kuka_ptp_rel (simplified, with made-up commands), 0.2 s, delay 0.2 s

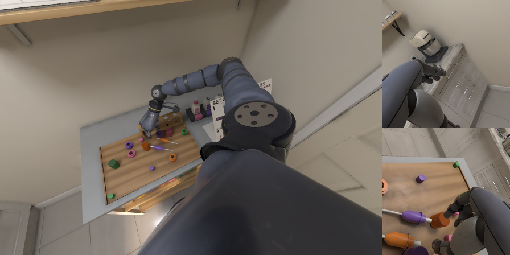R joints 67 61 -92 96 114 -51 -82, 470 -238 127, 12 2 -99, -14 99 0, 25, tips 15 19 125, 15 75 126, 6 44 74, -9 40 66, -21 39 59. L joints 46 110 -47 141 43 -56 79, 429 419 386, 32 12 -94, -88 -32 -34, 96, tips 15 12 123, 21 -106 124, 4 -106 125, -13 -107 122, -28 -104 102. Torso joints 853. Base. Head -54 55. Camera 93 -59 703, 34 -46 -82, -81 -59 0

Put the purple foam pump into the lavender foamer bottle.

R: PTP_REL {A1 -1.48, A2 -5.84, A3 -1.35, A4 -7.21, A5 1.11, A6 -3.39, A7 -5.90}
R: GRIP(25.2)
L: PTP_REL {A1 0.07, A2 0.05, A3 0.17, A4 0.25, A5 0.10, A6 -0.25, A7 0.05}
